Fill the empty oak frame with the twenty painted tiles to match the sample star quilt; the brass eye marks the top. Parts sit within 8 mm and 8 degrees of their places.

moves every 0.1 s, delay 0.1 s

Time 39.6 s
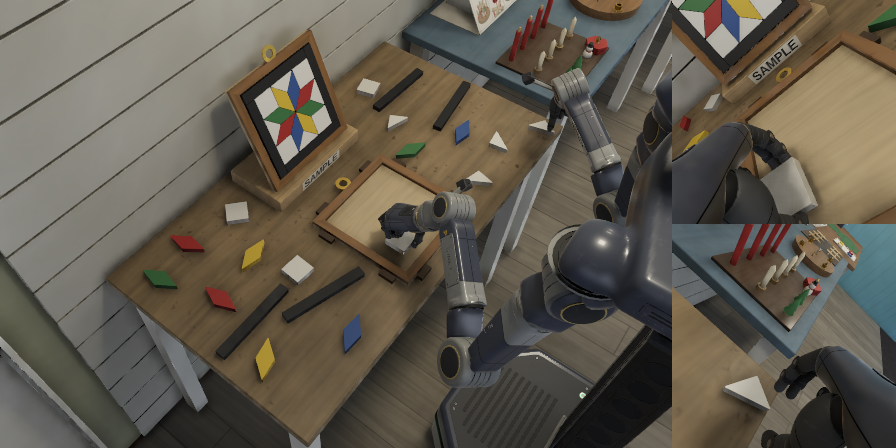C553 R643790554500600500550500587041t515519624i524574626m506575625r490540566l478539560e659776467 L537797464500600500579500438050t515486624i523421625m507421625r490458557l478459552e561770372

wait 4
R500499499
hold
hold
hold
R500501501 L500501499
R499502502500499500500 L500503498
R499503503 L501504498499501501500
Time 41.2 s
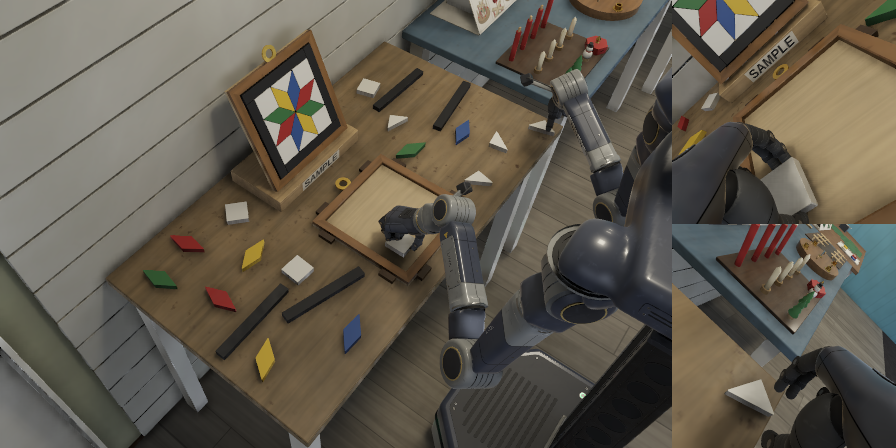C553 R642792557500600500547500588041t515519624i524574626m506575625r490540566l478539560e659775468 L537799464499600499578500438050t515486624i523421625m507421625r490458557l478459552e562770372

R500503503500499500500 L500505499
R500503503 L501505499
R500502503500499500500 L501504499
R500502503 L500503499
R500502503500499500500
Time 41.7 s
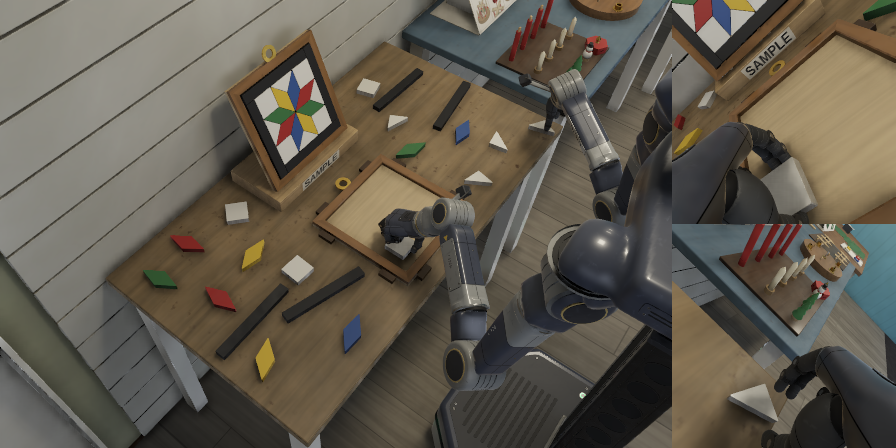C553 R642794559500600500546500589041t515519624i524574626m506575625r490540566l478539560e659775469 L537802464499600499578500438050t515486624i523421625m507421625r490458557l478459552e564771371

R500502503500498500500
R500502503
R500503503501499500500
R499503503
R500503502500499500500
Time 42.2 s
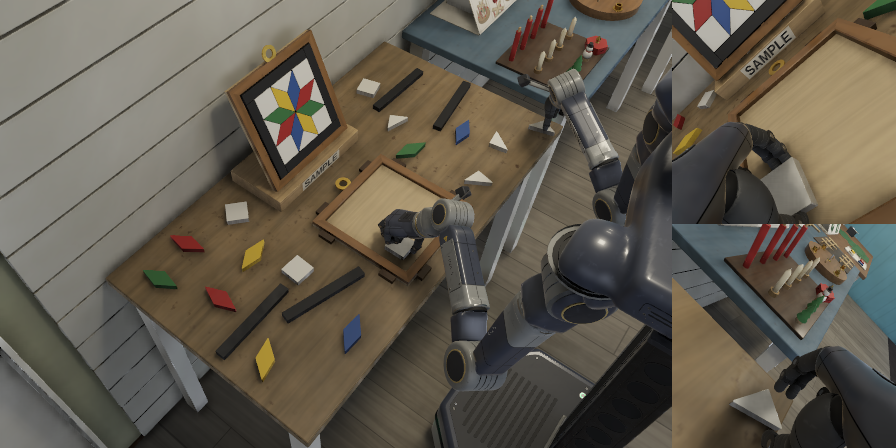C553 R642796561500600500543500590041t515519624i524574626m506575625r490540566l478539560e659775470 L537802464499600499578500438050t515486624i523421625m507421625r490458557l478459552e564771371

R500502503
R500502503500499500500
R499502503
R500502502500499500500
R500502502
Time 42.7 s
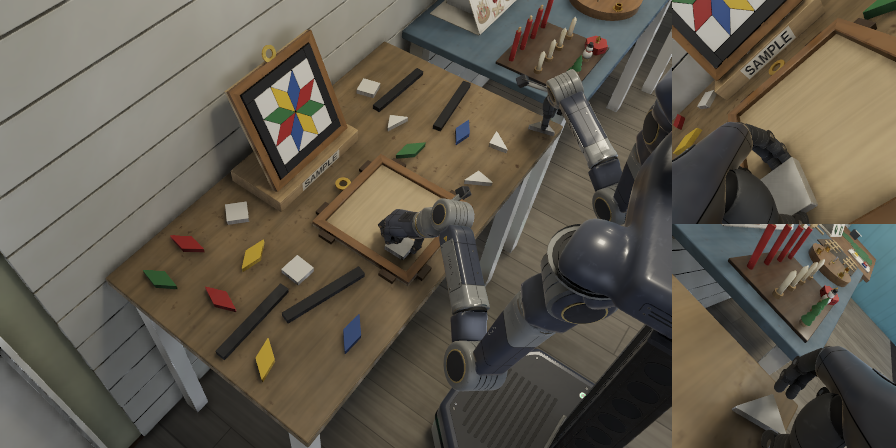C553 R641798563500600500542500591041t515519624i524574626m506575625r490540566l478539560e659775471 L537802464499600499578500438050t515486624i523421625m507421625r490458557l478459552e564771371

R500503502501499500500
R500504501
R500505500
R500504499
R500504499
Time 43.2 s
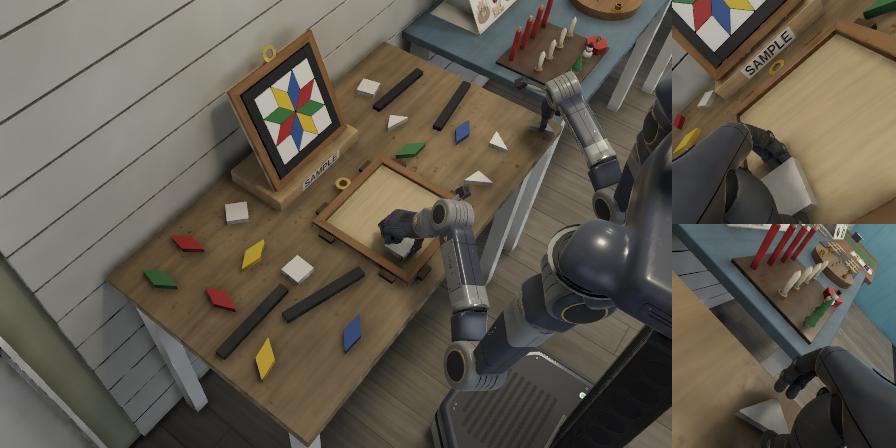C553 R641800564500600500541499591041t515519624i524574626m506575625r490540566l478539560e659775471 L537802464499600499578500438050t515486624i523421625m507421625r490458557l478459552e564771371

R500505499
R501505499
R501504499
R501504499
R500504499
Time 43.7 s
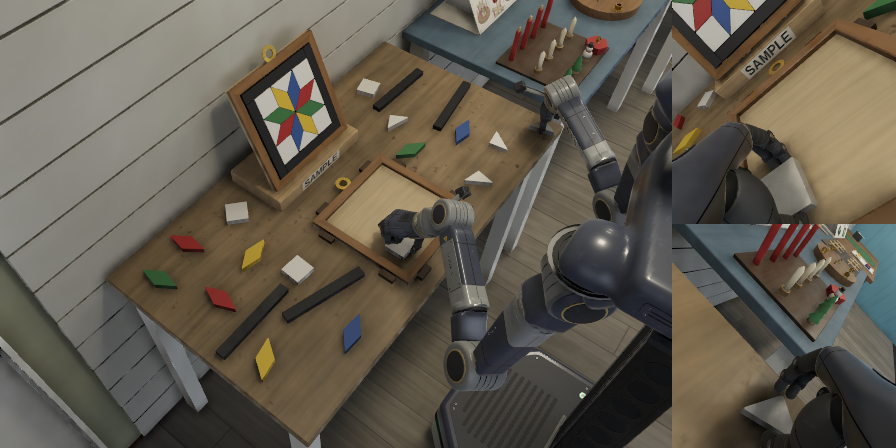C553 R641803564500600500541499591041t515519624i524574626m506575625r490540566l478539560e659775470 L537802464499600499578500438050t515486624i523421625m507421625r490458557l478459552e564771371

R500504499
R500505499
R500504499
R500499499
R501499499
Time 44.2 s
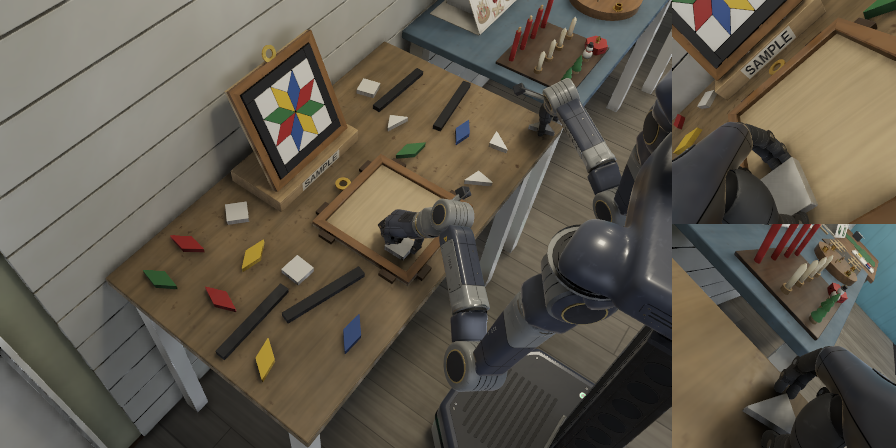C553 R641805564500600501541499591040t515519624i524574626m506575625r490540566l478539560e659775469 L537802463499600499578500438050t515486624i523421625m507421625r490458557l478459552e564771371

hold
hold
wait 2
Rt500505500i500494500m500495500 Lt500496500i500502500m499502500
Lt500499500i500501500m500501500
Rt500505500i500494500m500495500 Lt500501500i500499500m500499500
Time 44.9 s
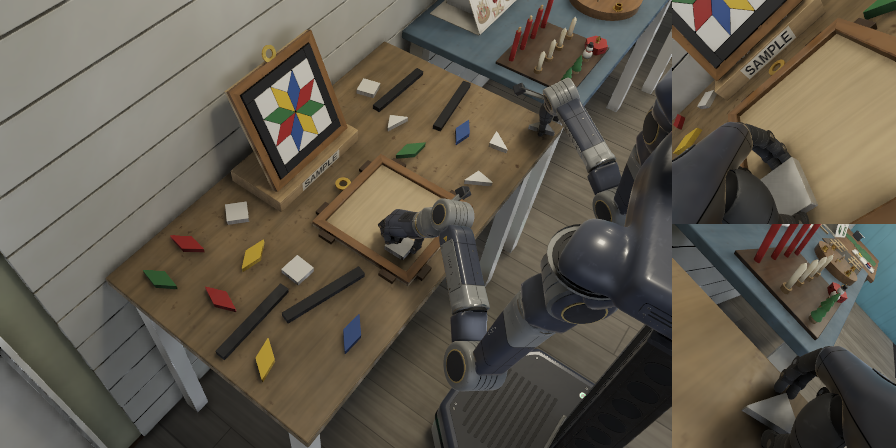C553 R641805564500600501541499591036t515521625i524571626m506573625r490540566l478539560e659775469 L537802464499600499578500438051t515487624i523421625m506421625r490458557l478459552e564771371

Rt500505500i500494500m500495500 Lt500502500i500497500m501497500
Ri500494500m500495500 Lt500503500i500496500m500496500
Rt500501500i500498500m500499500 Lt500505500i500494500m500494500r500501502l500501501
Rt500505499i499497499m500499499r500500499l501500499 Lt500504500r500502503l500501504
Rt500509498i499497499m500498499r500500497l501500497 Lt500502500r500501506
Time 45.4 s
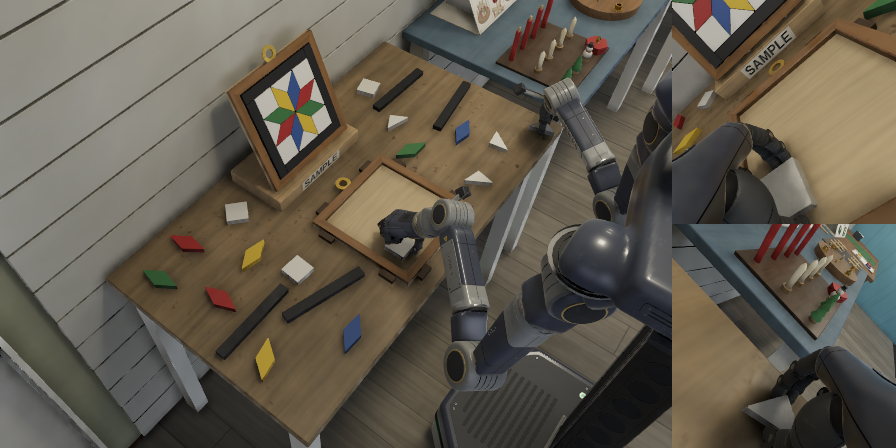C553 R641804564500600501541499591029t515523625i524566626m506568626r490540566l478539560e659775469 L537802464499600499578500438061t515492624i524416625m507416625r490459558l478459553e564771371

Rm500497499 Ll500500502
Rt501509498i499495499m500496499r500500497l501500497 Lm499499500r500501503l500500502
R500497499m500495499r500500497l501500497 L500498499r500500502
R500492499r500500497 L500494499r500500502
R498485497500499501500r500500497l500500498 L498488498r500500502l501500502
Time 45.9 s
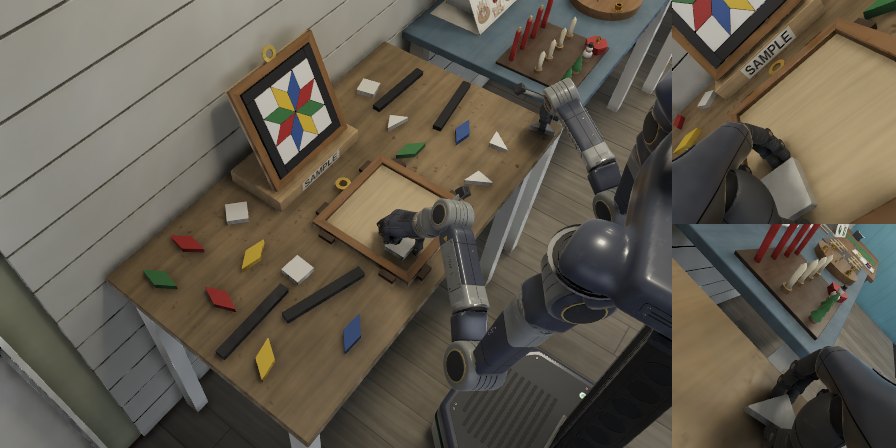C553 R641804564500600500541499591027t515525624i524566626m506568626r490540561l479539555e659775470 L537802464499600499578500438064t515493624i524414625m506414625r490460564l478460557e563771371

R495479494500497501500 L493484497r500500502
R488477487500494500500 L484483495
R479479478500491500500r499501499l500501499 L472484492500501500500l500501501
R470485470500488500500 L460488489
R463492463500485500500 L451494486501502500500e482490490
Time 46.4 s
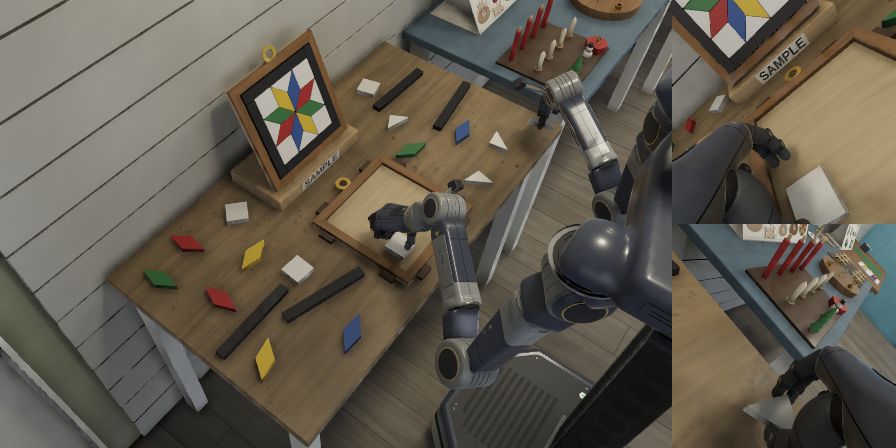C553 R634793557500600501531499595027t515525624i524566626m506568626r490541559l479540553e658776467 L527794461499600499578500437064t515493624i524414625m506414625r490460566l479461559e557768371

R459497459499483500500r500501499l500501499 L446499484501502499500
R458499458499482500500 L444500484
R458499458500483500500 L444502485501502500500
R459500459500483500500 L444504485
R459500459500482500500 L448506486500501500500e480484496
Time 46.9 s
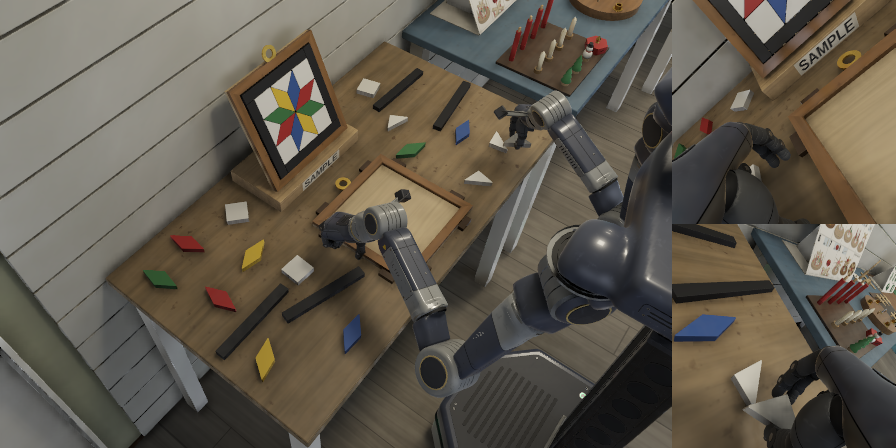C553 R611792535500600501499499600027t515525624i524566626m506568626r490542558l478541552e659776455 L497794453500600500575500434064t515493624i524414625m506414625r490460566l478461559e547761366

R459500458499482501500 L456507488500501500500e482485498
R459499459499483501500 L465507490501501501500e488489500
R459499459500483500500 L478505494
R459500459500482500500 L489503497
R459500459499482501500 L497501498
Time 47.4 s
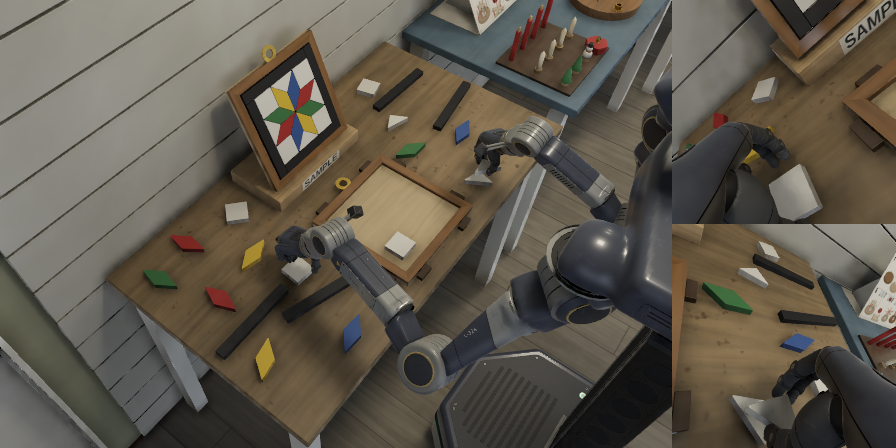C553 R588792511500600501465499594027t515525624i524566626m506568626r490542558l478541552e660776456 L477798448500600500574500433064t515493624i524414625m506414625r490460566l478461559e540756366

R459499459499483501500
R459500459500483500500e486499530
R459501459500482500500e482497532
R460503459499482501500e478495530
R462504461499484501500e475493525
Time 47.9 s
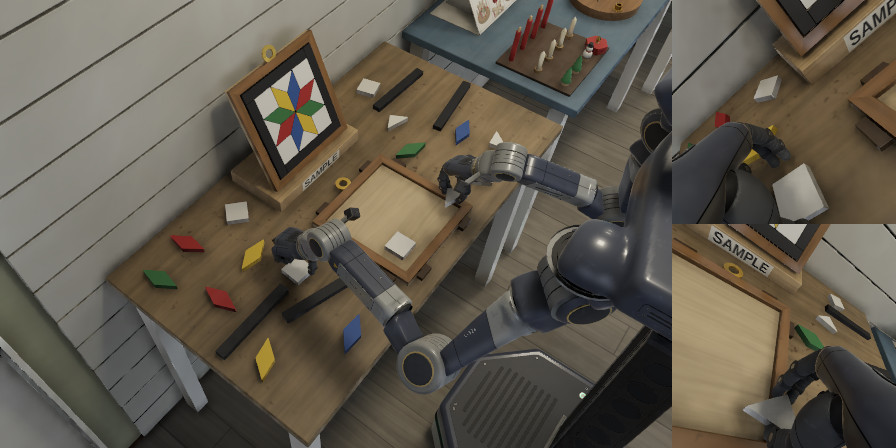C553 R564792488500600501436500577027t515525624i524566626m506568626r490542558l478541552e651775471 L477798447500600500574500433064t515493624i524414625m506414625r490460566l478461559e541756366

R467506467499486501500e476493519 L501499500
R474505475499489501500
R484504483500493501500
R492502491500496501500
hold
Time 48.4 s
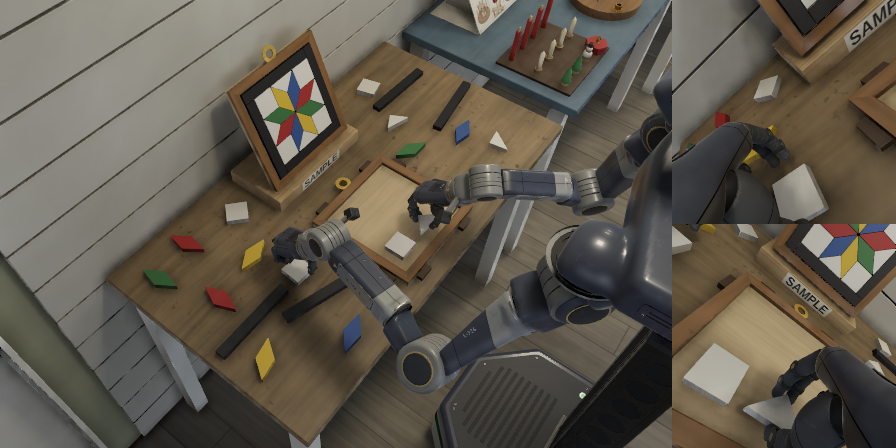C553 R550796474500600500421500562027t515525624i524566626m506568626r490542558l478541552e642772477 L476798448500600500574500433064t515493624i524414625m506414625r490460566l478461559e541756366

R501499500
hold
hold
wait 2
R502500501
hold
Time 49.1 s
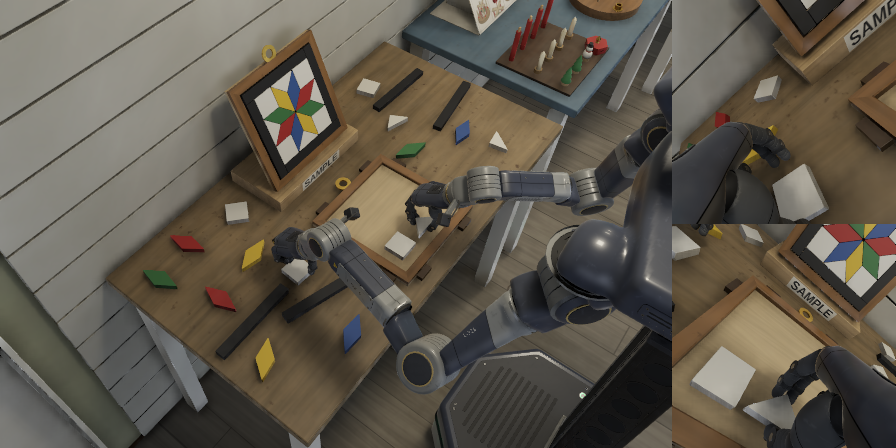C553 R549796473499600500421499561027t515525624i524566626m506568626r490542558l478541552e642772477 L476798447500600500574500433064t515493624i524414625m506414625r490460566l478461559e541756366

hold
hold
R501500500 L501500500
R500501501500499500500 L502502500
R500503501 L502503501
R500503501501499500500 L502503501
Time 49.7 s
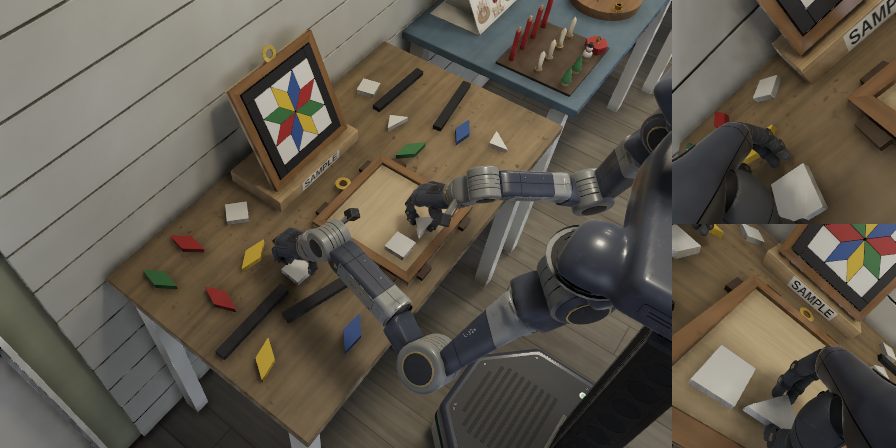C553 R549796474500600500420500561027t515525624i524566626m506568626r490542558l478541552e643772477 L477799448500600500574500433064t515493624i524414625m506414625r490460566l478461559e541756366

R500503500 L502503500499501500500
R500503500 L502504500
R500504500 L501503500500500500500
R500504500 L501504500
R501504500 L501503500
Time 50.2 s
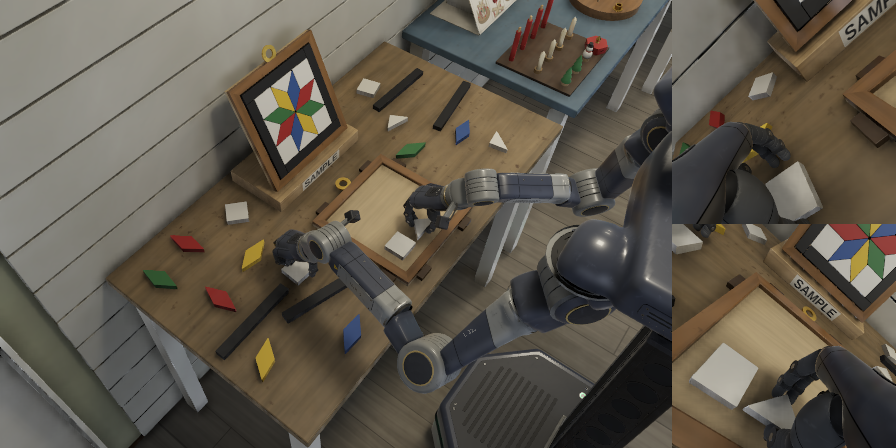C553 R549799474500600501420499560027t515525624i524566626m506568626r490542558l478541552e643772477 L477801448500600500574500433064t515493624i524414625m506414625r490460566l478461559e541757366

R501504500 L501503500
R501504500 L501503499
R502504500 L501503500
R502504500 L501503500
R501504500
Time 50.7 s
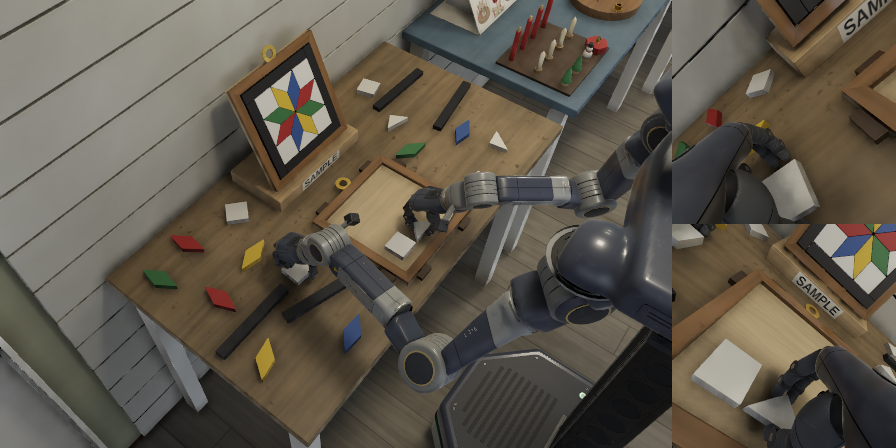C553 R549801474500600501420499560027t515525624i524566626m506568626r490542558l478541552e644773476 L477804448500600500574500433064t515493624i524414625m506414625r490460566l478461559e542757367

R501503500
hold
R501500500
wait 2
Rt500504499i500497499m500498499 Lt500495500i500505500m500505500
Rt500501500i500499500m500499500 L501500500
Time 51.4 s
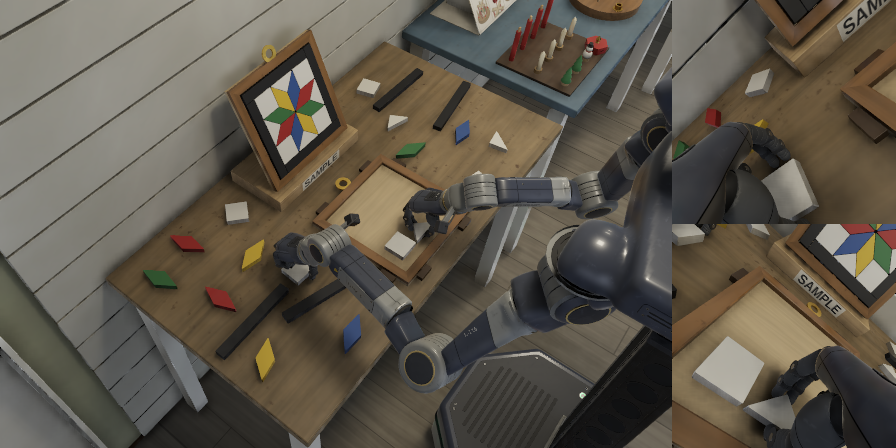C553 R549802474500600501420499560027t515525624i524566626m506568626r490542558l478541552e644773476 L477804448500600500574500433062t515492624i524415625m506415625r490460566l478461559e542757367

Rt500499500i500502500m500501500 Li500505500m500505500
R501499500t500498500i500503500m500503500 Lt500496500i500505500m500505500
R502498500t500497500i500504500m500504500 Lt500496500i500505500m500505500
R502497500t500494500i500509500m500507500r500500502l500499501 Lt500501500i500505500m500505500
R501495500t500496500i500507500m500505500l501498503 Lt500497500i500501500m500501500
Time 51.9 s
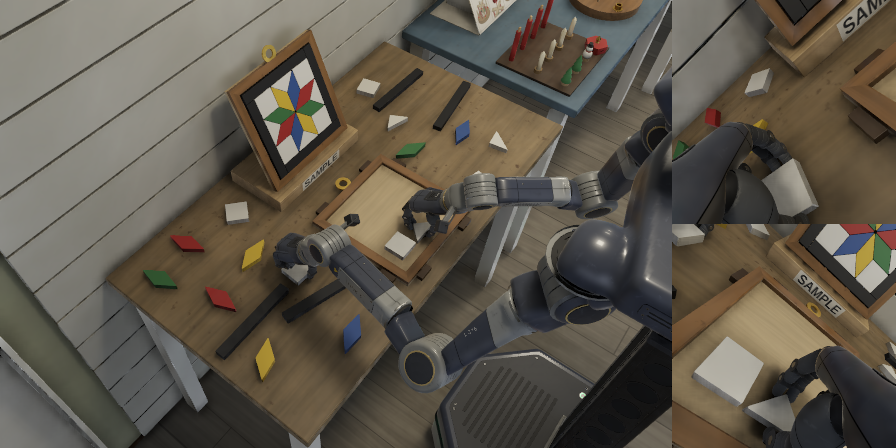C553 R549802474500600501420499560036t515520625i524571626m506573626r490542558l478541553e644773476 L477804448500600500574500433051t515488625i524422626m506422626r490460566l478461559e542757367

R501491500501499500500t500498500r500497504l501498503 Lt500492499i500502499m500502499r500500497l501500498
R504487504501498500500r500498504l501498503 Lt500490499m500501499
R508484509500497500500i500499500l500500502 L501498499i500503500m500503499r500500497l501500497
R516484518499494500500m500499500r500500502l500500502 L501494500i500504500m500504499r500500497
R522487527500490500500r500500502l500500502 L502488501t501493500r500500497l500500498
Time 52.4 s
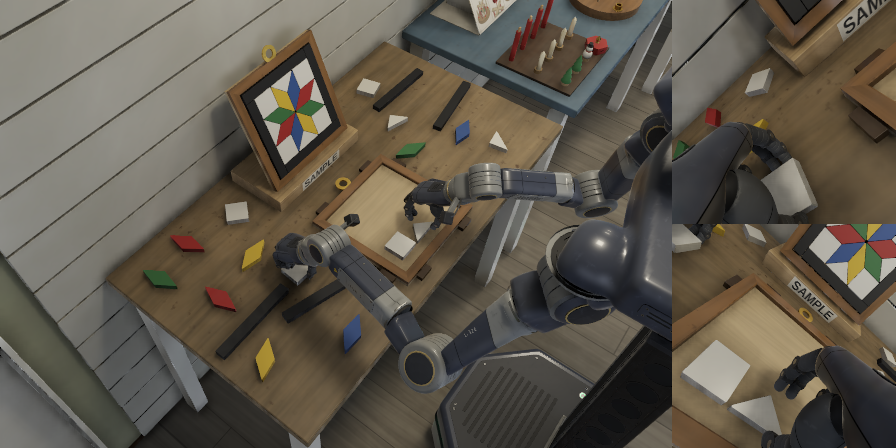C553 R553794480500600501416499554041t515518625i524575626m506575626r490539564l479539557e647773476 L477803448500600500574500433050t515487624i524421625m506421625r490460562l479461556e542757367

R528493535500488500500r500500502 L506481504i499505500r500500497l500500498
R533497540500486499500l500500502 L510478509
R535499542500485500500r500501501 L518479519500499500500r500499498l500499498
R534499543500485500500r500501501l500501501 L526483527500498500500e495496513
R534500544500485499500 L534491535500498500500e497497519
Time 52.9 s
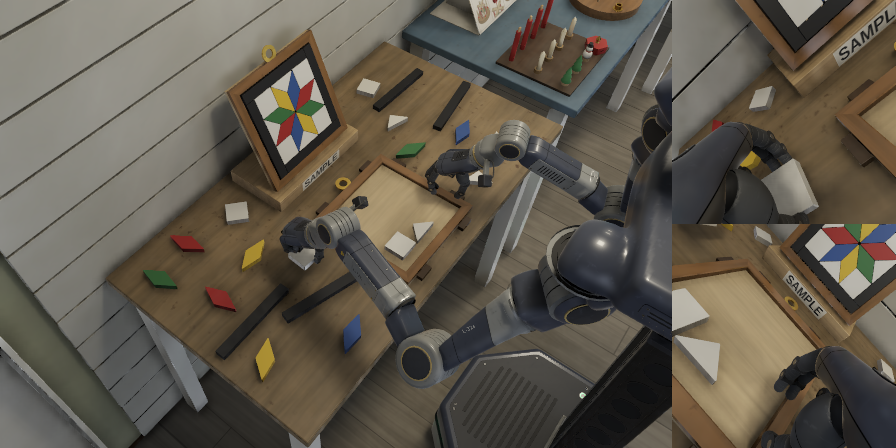C553 R569793500500600501405499532041t515518625i524574626m506574626r490540566l478539560e658776466 L484793456500600500575500434050t515487625i523422626m506422625r490459559l479460553e540756370

R534500544500484499500e506498512 L538497541500498500500i500504499r499499499l500499499e499499525
R535500543500484500500e506497520 L541502543500498500500e501500530
R535499543500485500500e507495525 L540504542500498500500e502500531
R534499542500485500500 L536505536500498500500r500499499e503498529
R534501542500485499500 L529505529500498500500e503498525
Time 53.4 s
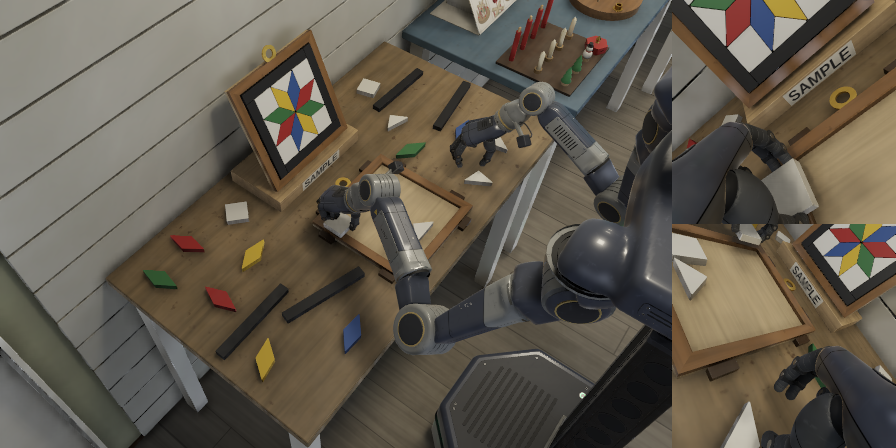C553 R587793525500600500400500503041t515518625i524574626m506574626r490540566l478539560e661774476 L505794478500600500578500437050t515487625i524422625m506422625r490458558l478459553e541755385

R534503542500485499500 L520505520e503498518
R533505541500485500500 L512503512501499500500e502498511
R529506536501487500500 L505501505
R524507529501489500500 L502500500
R516506519500493500500
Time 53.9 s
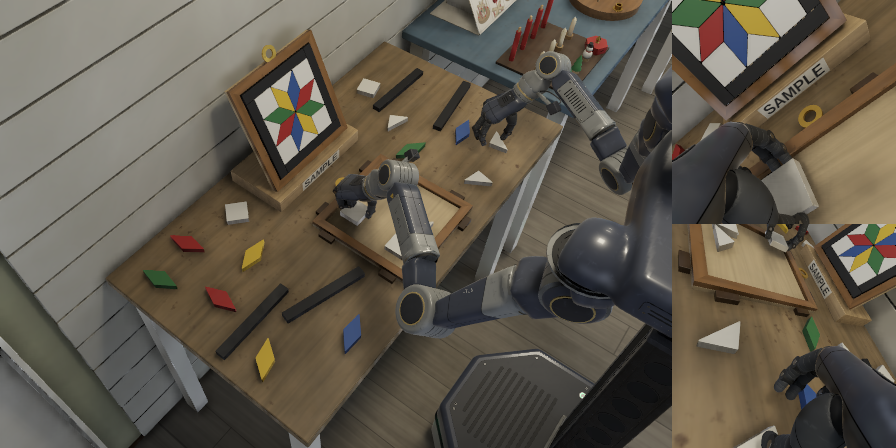C553 R604796546500600500403500477041t515518625i524574626m506574626r490540566l478539560e666766493 L511796485500600500579500439050t515487625i524422625m506422625r490458558l478459552e542755390

R510504511500496500500 L500499498
R505501504
hold
R500499499
hold
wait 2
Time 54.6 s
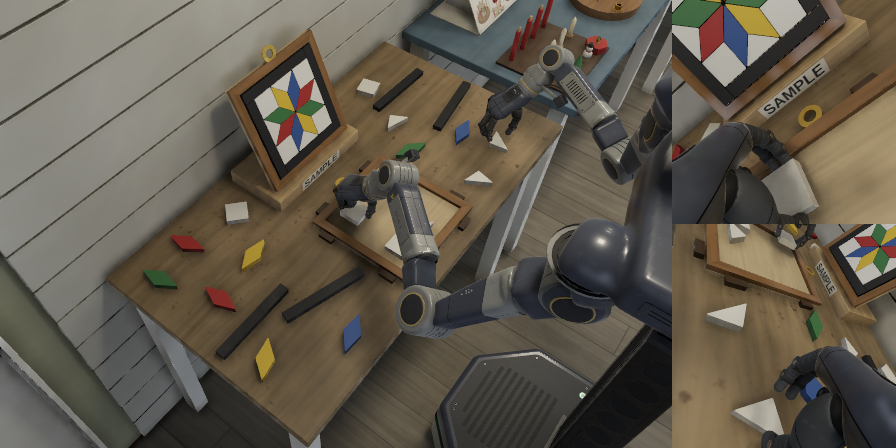C553 R606797550500600500403500474041t515518625i524574626m506574626r490540566l478539560e666765495 L511796485500600500579500438050t515487625i524422625m506422625r490458558l478459552e542755390

R500499498 L500499498
R499499497
L500500498
L500500498
hold
hold
